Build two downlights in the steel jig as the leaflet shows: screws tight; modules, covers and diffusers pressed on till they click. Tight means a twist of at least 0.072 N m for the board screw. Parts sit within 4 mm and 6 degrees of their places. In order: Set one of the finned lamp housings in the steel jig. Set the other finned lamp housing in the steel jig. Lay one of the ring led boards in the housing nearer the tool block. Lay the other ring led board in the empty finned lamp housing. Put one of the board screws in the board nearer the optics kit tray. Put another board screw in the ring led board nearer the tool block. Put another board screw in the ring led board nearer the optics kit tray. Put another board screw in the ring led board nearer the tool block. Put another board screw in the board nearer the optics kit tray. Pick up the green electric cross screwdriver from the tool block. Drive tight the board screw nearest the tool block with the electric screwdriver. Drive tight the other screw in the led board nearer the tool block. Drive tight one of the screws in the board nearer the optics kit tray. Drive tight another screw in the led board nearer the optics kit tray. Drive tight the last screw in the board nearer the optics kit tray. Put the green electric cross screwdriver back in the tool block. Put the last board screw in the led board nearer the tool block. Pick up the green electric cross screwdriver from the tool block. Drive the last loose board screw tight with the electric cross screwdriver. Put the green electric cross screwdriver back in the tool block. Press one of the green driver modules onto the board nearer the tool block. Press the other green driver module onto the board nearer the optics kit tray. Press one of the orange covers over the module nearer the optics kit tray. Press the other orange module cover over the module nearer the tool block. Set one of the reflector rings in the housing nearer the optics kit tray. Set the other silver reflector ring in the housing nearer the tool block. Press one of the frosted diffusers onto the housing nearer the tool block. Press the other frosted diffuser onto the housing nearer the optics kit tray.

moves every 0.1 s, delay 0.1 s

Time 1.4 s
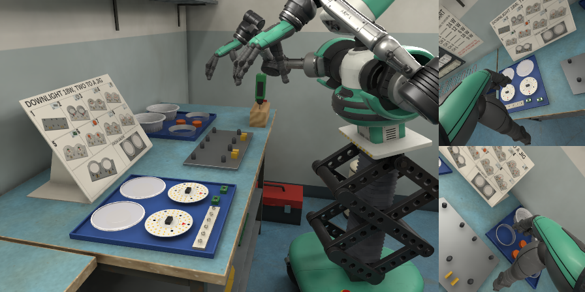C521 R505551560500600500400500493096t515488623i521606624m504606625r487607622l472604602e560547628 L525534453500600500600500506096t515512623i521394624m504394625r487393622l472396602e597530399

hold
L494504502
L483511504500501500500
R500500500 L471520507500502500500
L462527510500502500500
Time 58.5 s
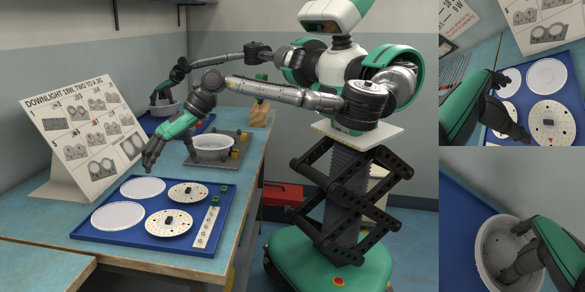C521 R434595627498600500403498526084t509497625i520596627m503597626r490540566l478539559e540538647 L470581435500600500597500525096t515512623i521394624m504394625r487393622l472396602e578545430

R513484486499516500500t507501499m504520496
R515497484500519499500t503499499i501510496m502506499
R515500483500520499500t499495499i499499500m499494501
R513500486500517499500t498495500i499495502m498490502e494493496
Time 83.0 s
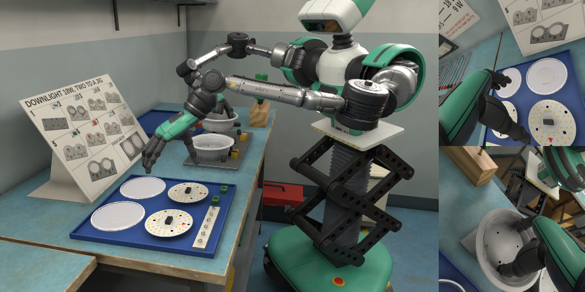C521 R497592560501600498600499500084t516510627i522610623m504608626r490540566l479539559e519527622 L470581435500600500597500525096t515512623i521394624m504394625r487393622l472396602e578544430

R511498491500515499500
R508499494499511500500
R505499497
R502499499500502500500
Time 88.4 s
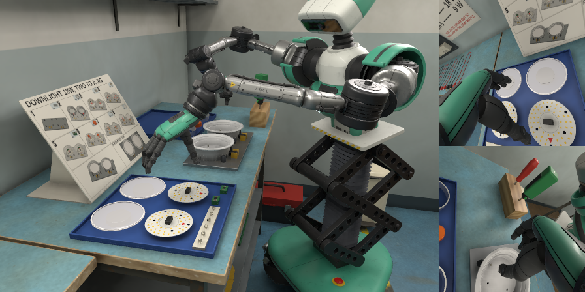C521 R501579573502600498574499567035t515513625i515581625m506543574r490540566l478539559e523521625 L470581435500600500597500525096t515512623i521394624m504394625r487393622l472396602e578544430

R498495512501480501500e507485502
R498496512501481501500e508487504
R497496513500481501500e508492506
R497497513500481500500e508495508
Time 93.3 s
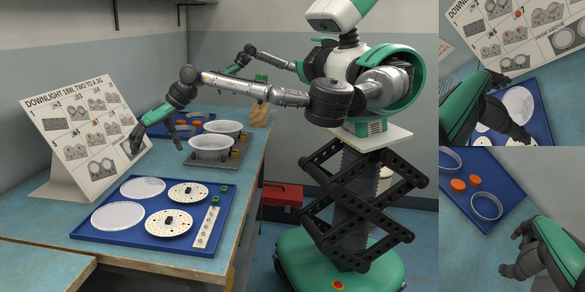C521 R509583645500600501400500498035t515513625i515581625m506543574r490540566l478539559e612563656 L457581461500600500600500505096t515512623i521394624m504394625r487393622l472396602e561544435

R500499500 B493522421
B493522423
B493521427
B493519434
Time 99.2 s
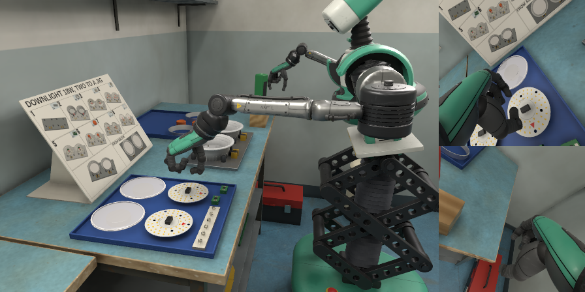C521 R572583668500600501408500540035t515513625i515581625m506543574r490540566l478539559e670563634 L477595443500600500598500480011t518471606i517435608m506456574r490460566l479461560e577540402

L501523499
L501520499500501500500
L500516500
L501513500
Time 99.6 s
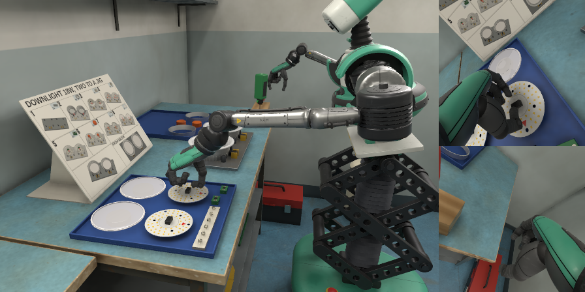C521 R572583668500600501408500540035t515513625i515581625m506543574r490540566l478539559e670563634 L477603443500600500598500479011t518472606i517435608m506456574r490460566l479461560e577541402

L500509500
L500505500
hold
hold
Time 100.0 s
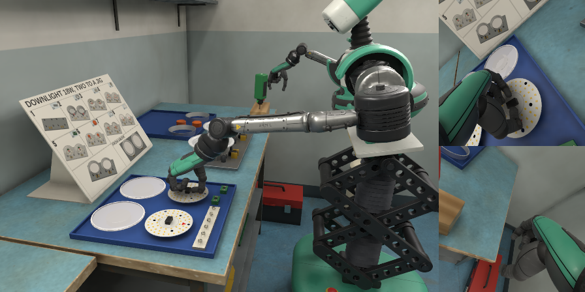C521 R572583668500600501408500540035t515513625i515581625m506543574r490540566l478539559e670563634 L477607443500600500598500479011t518472606i518435607m506456574r490460566l479461560e576542402

Lt500497500i500502500
Lt500495500i501504500
hold
Li501504501
Lt500502500i500504501
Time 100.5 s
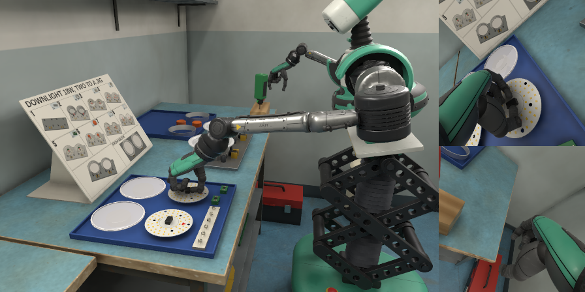C521 R572583668500600501408500540035t515513625i515581625m506543574r490540566l478539559e670563634 L477608443500600500598500479006t518468607i518438607m506456574r490460566l479461560e576542402

Lt500503500i500504501
Li500505500
Li500505500
Li500505500
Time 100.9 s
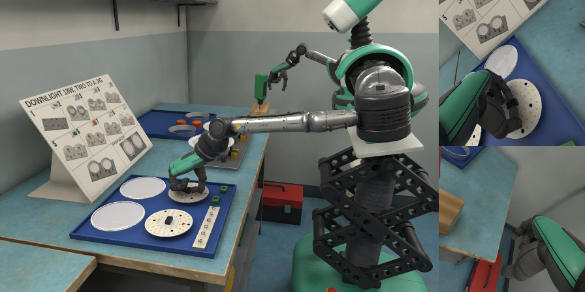C521 R572583668500600501408500540035t515513625i515581625m506543574r490540566l478539559e670563634 L477607443500600500598500479006t518471607i519443608m506456574r490460566l479461560e576542402

hold
Lt500498499i500499500
Lt500496498i500501499m500500499r500500499l500500499
Lt501493498i501503498m500500497r500500497l501500497
L500501499t501494498i501505498
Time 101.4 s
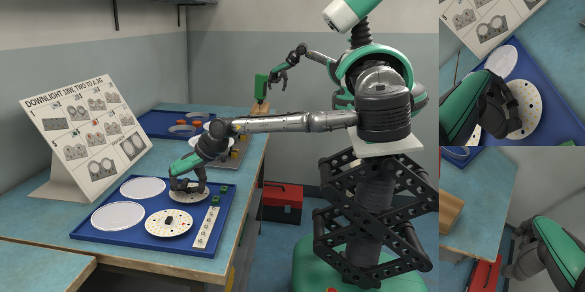C521 R572583668500600501408500540035t515513625i515581625m506543574r490540566l478539559e670563634 L477608443500600500598500479004t518470606i519446607m506456574r490460566l479461559e576542402

Lt500495498m500500497r500500497
Lm500500497r500500497l501500497
Li501506497m500500497
Lm500500497r500500497
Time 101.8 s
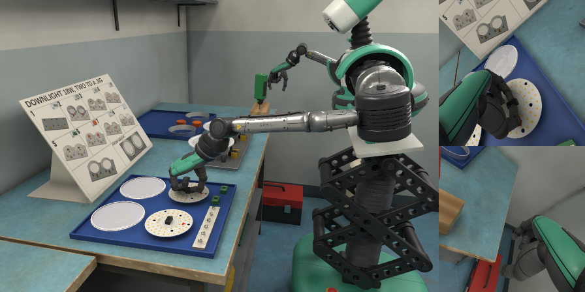C521 R573583668500600501408500540035t515513625i515581625m506543574r490540566l478539559e670563634 L477607443500600500598500479002t518467607i519445608m506456571r491460562l479461556e576542402

Lm500500497r499500497l500500498
hold
Lm500500497r500499497l500499498
L500498500
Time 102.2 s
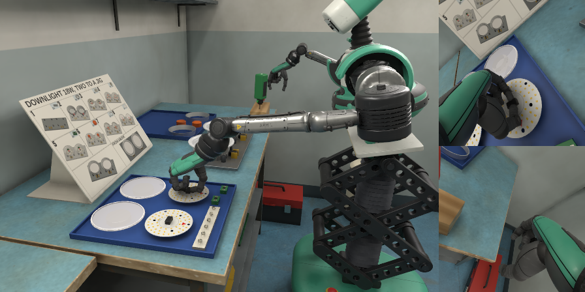C521 R573583668500600501408500540035t515513625i515581625m506543574r490540566l478539559e670563634 L477607443500600500598500479002t518467607i519445608m506456567r490460559l479461554e576542402

L500490503m500500497l500499499
L500480508
L504473521m500499498r499499499l500499499
L508473534
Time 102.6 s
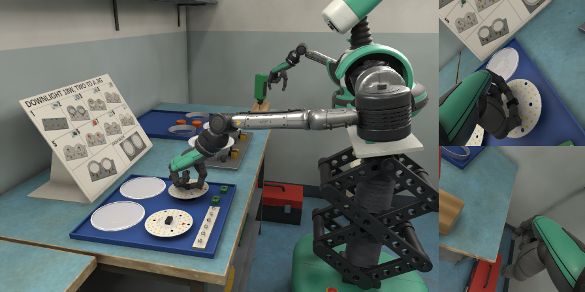C521 R572583668500600501408500540035t515513625i515581625m506543574r490540566l478539559e670563634 L477605444500600500598500479002t518467607i519444608m506456564r491459557l479460552e577541402

L510477544500501500500
L510480548
L510483550500501500500r500498499l500499500
L511484551
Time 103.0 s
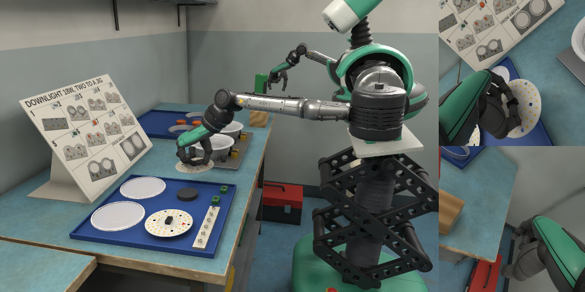C521 R572583668500600501408500540035t515513625i515581625m506543574r490540566l478539559e670563634 L481594461500600500598500478002t518467607i519444608m506455563r490458556l479459551e573542404

L512486551500501500500
L511488551
L511492552e470506520
L511494553500501500500
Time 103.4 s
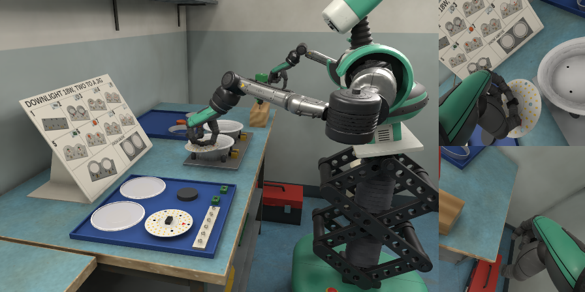C521 R572583668500600501408500540035t515513625i515581625m506543574r490540566l478539559e670563634 L485588480500600500597500477002t518467607i519444608m506455563r490457556l478458551e563545409

L512496552
L512499552
L512500552500501500500
L512500552e470505537
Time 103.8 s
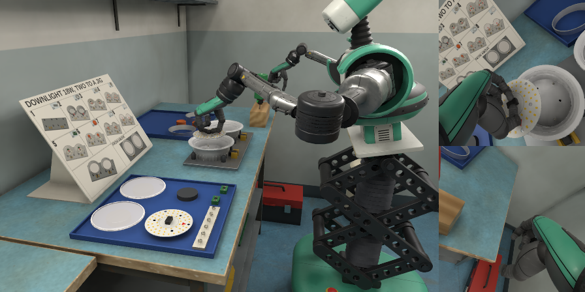C521 R572583668500600501408500540035t515513625i515581625m506543574r490540566l478539559e670563634 L490586501500600500597500476002t518467607i519444608m506455563r490457556l478458551e550549420

L512501552e472503540
L511502552e475504542
L512503553500501500500
L512506552
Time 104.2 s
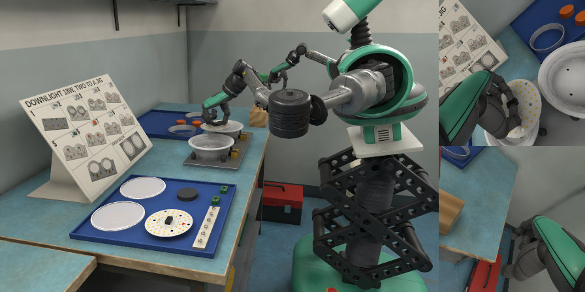C521 R572583668500600501408500540035t515513625i515581625m506543574r490540566l478539559e670563634 L495587526500600500597500476002t518467607i519444608m506455563r490457556l478458551e538551437

L511508549
L511509545
L509508537501501501500e493502534
L507506528
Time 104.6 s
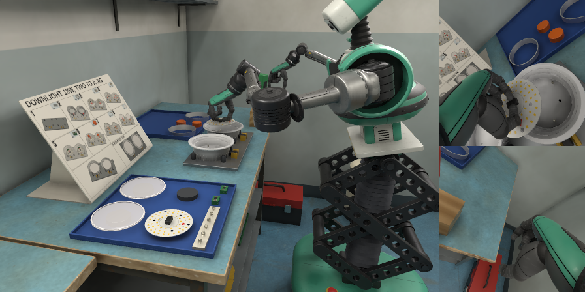C521 R572583668500600501408500540035t515513625i515581625m506543574r490540566l478539559e670563634 L500590547501600499597499475002t518467607i519444608m506455563r490457556l478458551e531554456

L504503515
hold
L500500499500500500500
L500500499
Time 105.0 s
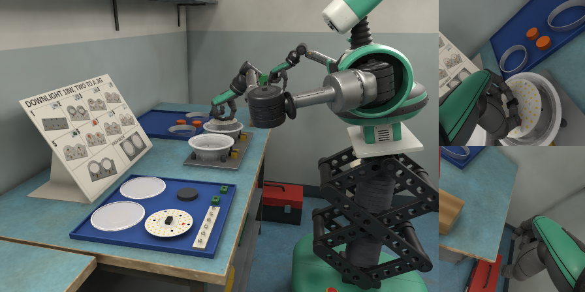C521 R572583668500600501408500540035t515513625i515581625m506543574r490540566l478539559e670563634 L502592555500600500597500474002t518467607i519444608m506455563r490457556l478458551e530554463

L500501500t499498498i501507495
L500508500501500502500
L500515500502501503500
L500519500502501503500
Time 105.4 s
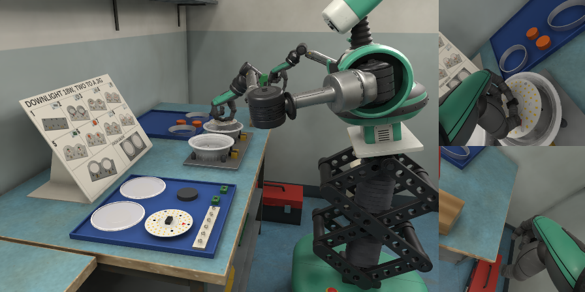C521 R572583668500600501408500540035t515513625i515581625m506543574r490540566l478539559e670563634 L502593555499600500597501474002t518467607i519444608m506455563r490457556l478458551e531555462

L500519500
L501517500
L500513500
L500507500
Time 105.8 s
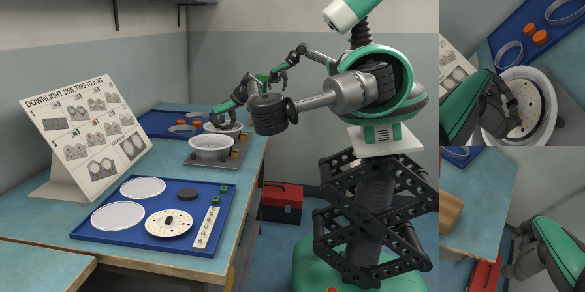C521 R572583668500600501408500540035t515513625i515581625m506543574r490540566l478539559e670563634 L502601555496600502596504473002t518467607i519444608m506455563r490457556l478458551e532559461

hold
L501499500
hold
hold
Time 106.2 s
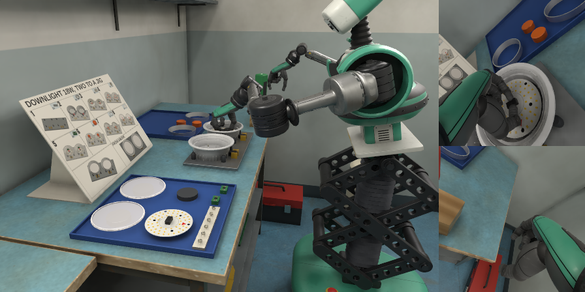C521 R572583668500600501408500540035t515513625i515581625m506543574r490540566l478539559e670563634 L502603555496600502596504473002t518467607i519444608m506455563r490457556l478458551e532560461

hold
L500499499
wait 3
L500501500
L500502500
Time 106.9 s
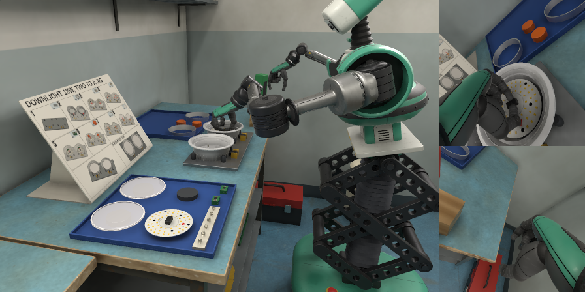C521 R572583668500600501408500540035t515513625i515581625m506543574r490540566l478539559e670563634 L502603555496600502596504473002t518467607i519444608m506455563r490457556l478458551e532560461

L500504500
L501504500
L501505500
L500505500
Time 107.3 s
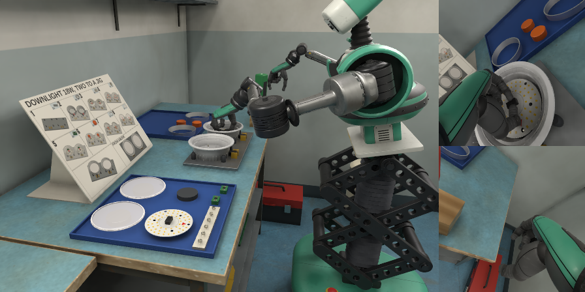C521 R572583668500600501408500540035t515513625i515581625m506543574r490540566l478539559e670563634 L502604555496600502596504473002t518467607i519444608m506455563r490457556l478458551e532560461

L500505499
L500505499
L500503499e499498500
L500499500
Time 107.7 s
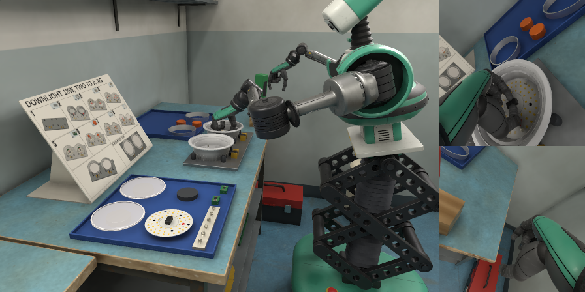C521 R572583668500600501408500540035t515513625i515581625m506543574r490540566l478539559e670563634 L502606555496600502596504473002t518467606i519444608m506455563r490457556l478458551e532561461

hold
hold
hold
hold
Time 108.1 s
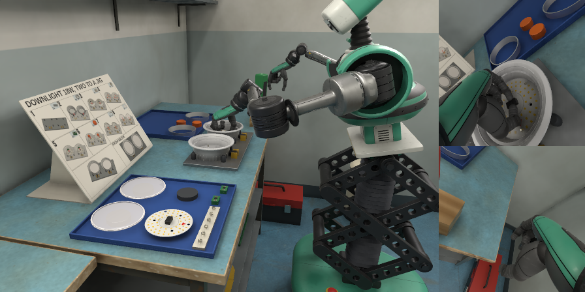C521 R572583668500600501408500540035t515513625i515581625m506543574r490540566l478539559e670564634 L502606555496600502596504473002t518467607i519444608m506455563r490457556l478458551e532560461

hold
L500500499t500499499i501504498
Lt500500499i500501500
Lt500501500i500499500
Lt500502500i500498500
L500499500t500503500i500497499
Lt500503500i500497500
